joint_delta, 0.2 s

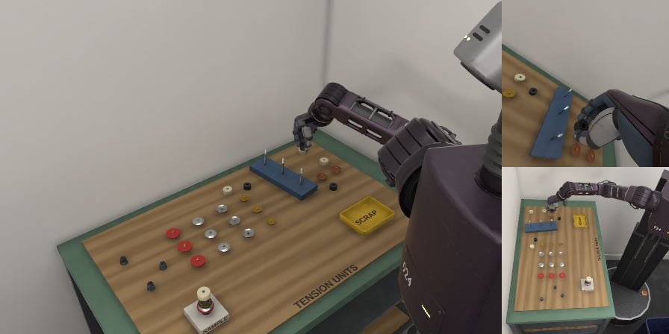R joints -49 38 72 103 39 -74 35, 128 -643 166, 0 -1 -100, 29 -96 1, 14, tips 12 25 104, 20 52 105, 5 53 105, -9 36 47, -18 35 43. Torso joints 785. Base. Camera 377 370 837, -9 -81 -58, -99 12 -2

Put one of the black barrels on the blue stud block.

R501499499499499502498486t500509497i499497499m500493497r500500500l500500500 T475 B500500500
